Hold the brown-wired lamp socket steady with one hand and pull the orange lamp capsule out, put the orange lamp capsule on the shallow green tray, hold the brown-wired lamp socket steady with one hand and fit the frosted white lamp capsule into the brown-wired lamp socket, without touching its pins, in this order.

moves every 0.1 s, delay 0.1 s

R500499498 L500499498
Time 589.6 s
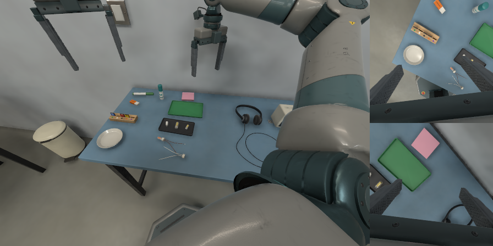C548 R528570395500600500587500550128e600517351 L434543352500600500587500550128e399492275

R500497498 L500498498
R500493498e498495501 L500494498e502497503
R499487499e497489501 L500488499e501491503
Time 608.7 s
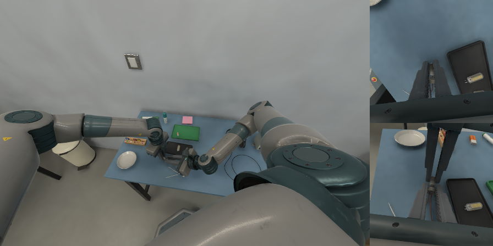C548 R477667329426557535542499591016e592598350 L470668332502600500542500591011e401564297

hold
hold
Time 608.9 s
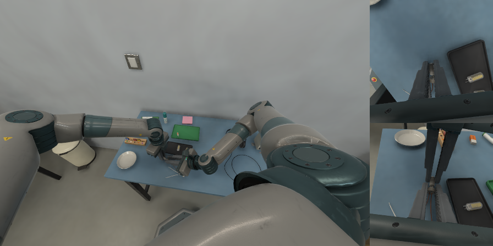C548 R477667328426557534542499591016e592598350 L471668332502600500542500591011e401564297

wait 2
L504499497
L507499496
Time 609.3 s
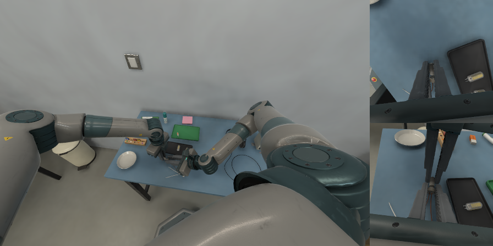C548 R478667328426557535542499591016e592598350 L471668331502600500542500591011e401564297

L510499494
L511498494
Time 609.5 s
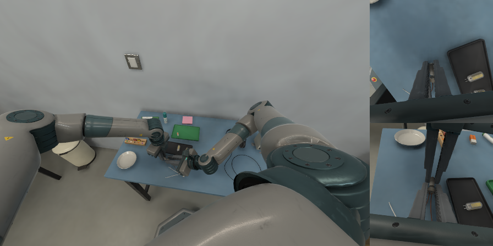C548 R478667328426558535542499591016e592598350 L471668331501600500542500591011e402564297

L511498494
L510498494
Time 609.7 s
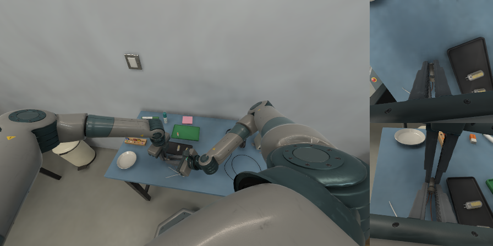C548 R478667328426558534542499591016e592597350 L472668331500600500542500591011e403564298

hold
L506499496
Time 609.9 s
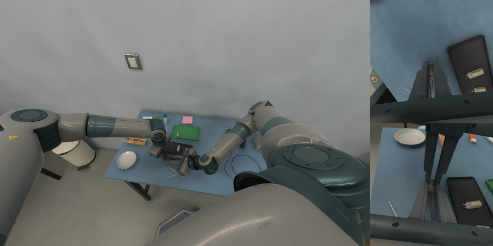C548 R478667328426558535542499591016e592597350 L473668330500600500542500591011e403564298

L502499498
L498499500
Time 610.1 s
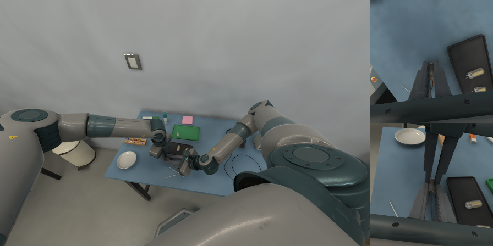C548 R478667328426558534542499591016e592597350 L473668330500600500542500591011e403564298

L496499501
L495499501
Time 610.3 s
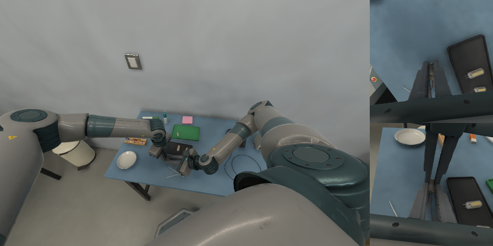C548 R478667328426558534542499591016e592597350 L473668330501600500542500591011e403564298

L496499501
hold
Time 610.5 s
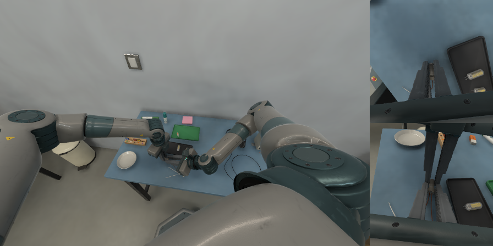C548 R477667329426557535542499591016e592598350 L472668331502600500542500591011e402564297

hold
hold
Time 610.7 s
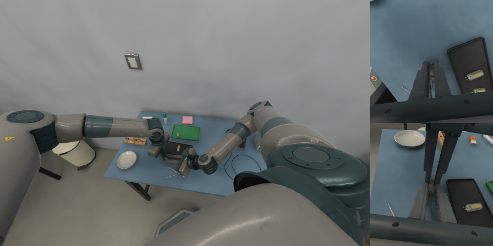C548 R477667329426557535542499591016e592598350 L472668331502600499542500591011e402564297

R501504498498500496500 L500505499498500496500
R501509498496500492500 L501510498497500492500
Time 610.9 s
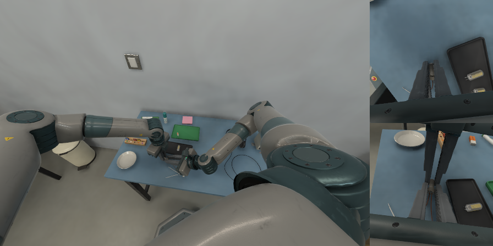C548 R477667329426557535542499591016e592598350 L472668331502600499542500591011e401564297

R500511498496500492500 L501512498497499492500
R499509498 L500509499
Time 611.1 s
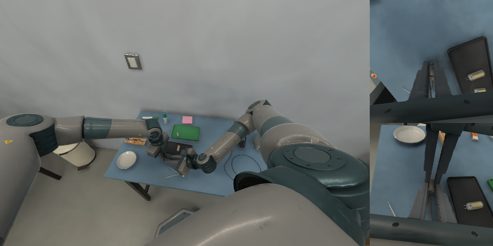C548 R477668329429562533542500591016e590597351 L472670331508600497542500591011e400566296

R500505498 L501505499
R501502498500500500516 L502501499500500500515
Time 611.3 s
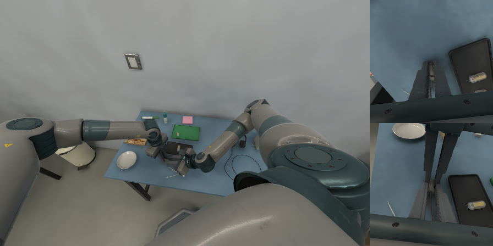C548 R477670329430564532542499591016e589597352 L472672331510599496542500591011e399569295

Re497497503
hold
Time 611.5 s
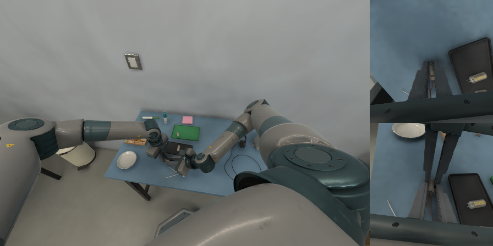C548 R477670328430564532542500591031e589597352 L472672331510599496542500591025e399569295

hold
R499497500501500500504 L498498499500500500504
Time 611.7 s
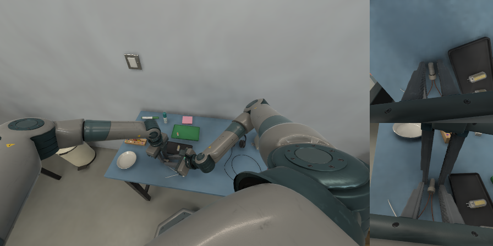C548 R477670328430564532542500591032e588597353 L472672331510599496542500591026e399569295

R501487499 L498489499
R502475499 L497478500500500500506
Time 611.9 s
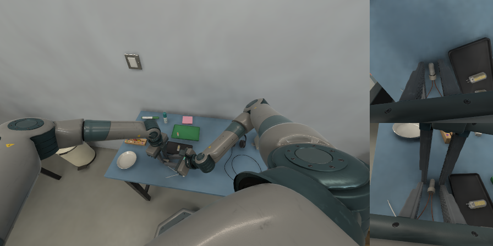C548 R477670328430564533542499591036e588596353 L472672331510599496542500591030e399569295

R503467499499500498500 L491464503
R504465502498500496500e501471512 L485454505500500500504e486468496
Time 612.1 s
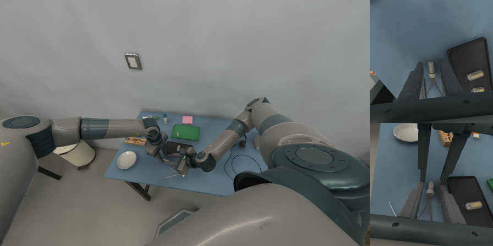C548 R478666329430564533542499591036e588595353 L472668331510599496542500591036e398567295

R511467510497500493500e506460513 L477449509e482464494
R519470520496500491504e516449511 L475449510
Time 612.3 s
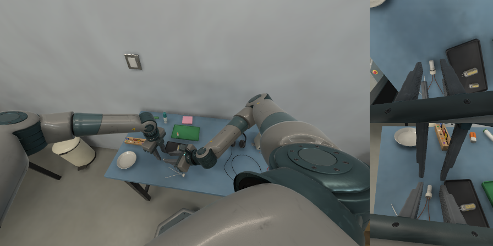C548 R478660329432566532542499591036e589591355 L469660332510599496542500591040e396563294

R527475527496500490500e525443507 L477457509
R529478530495500490500e528445501 L483466507
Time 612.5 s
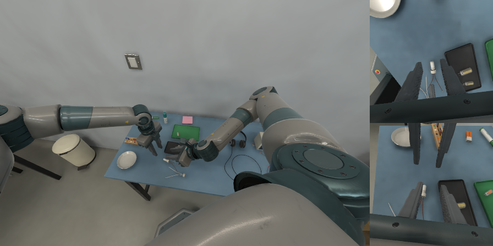C548 R481656332434569531542499591037e591583357 L466654334510599496542499591040e393556293

R526483526496500491500e525453499 L489480503
R520487521496500493500 L495490501
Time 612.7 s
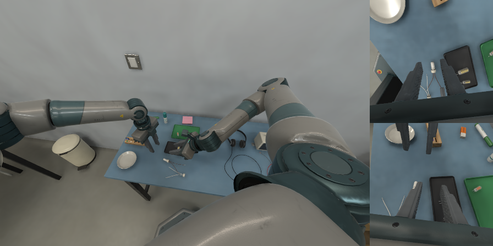C548 R487652338440575528541499591040e596574357 L462646336510599496542500591040e390552291

R512492512498500495500
hold
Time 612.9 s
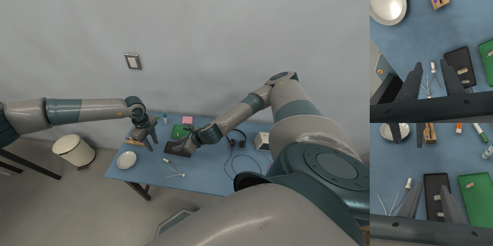C548 R490650341442577527541499591040e600567357 L461645336510599496542500591040e389550291

hold
hold
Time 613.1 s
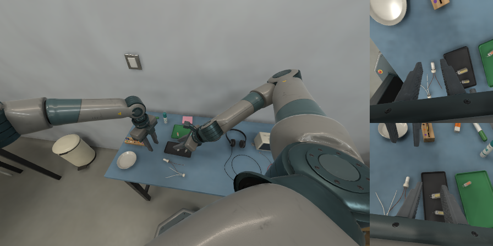C548 R491649343444578526541499591040e601564356 L461645336510599496542500591040e390550291

hold
hold
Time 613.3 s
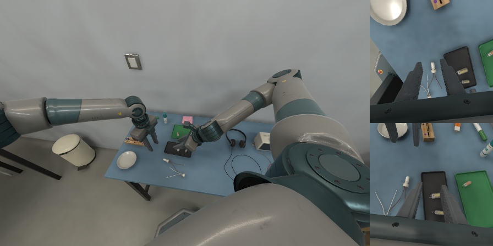C548 R492649343444578526541499591040e601564356 L461645336510599496542500591040e390550291

hold
hold
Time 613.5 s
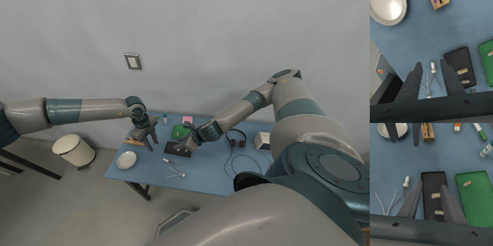C548 R492649343444578526541499591040e601564356 L461645336510599496542500591040e390550291

hold
hold
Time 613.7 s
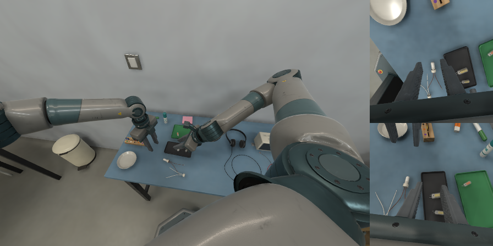C548 R491649343444578526541499591040e601564356 L461645336510599496542500591040e390550291

hold
hold
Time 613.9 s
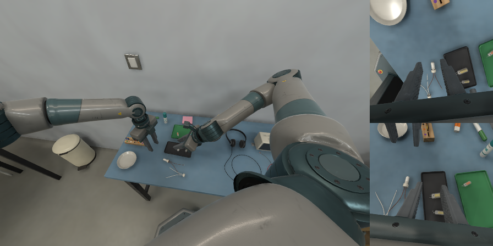C548 R491649343444578526541499591040e601564356 L461645336510599496542500591040e390550291

done
